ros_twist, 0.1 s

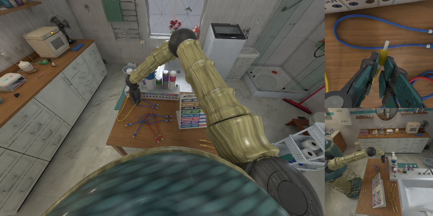R 834 -18 894, 2 -3 -100, -72 -69 1, 12. Base. Head -18 52. Camera 122 -24 1662, 59 -19 -79, -31 -95 0

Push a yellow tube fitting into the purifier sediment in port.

twist: {linear: {x: 0.074, y: 0.024, z: -0.002}, angular: {x: 0.00, y: 0.00, z: 0.71}}
gripper: {position: 0.000}
cmd_vel: {linear: {x: 0.000, y: 0.000}, angular: {z: 0.00}}
head: {pan: 0.00, tilt: 0.00}
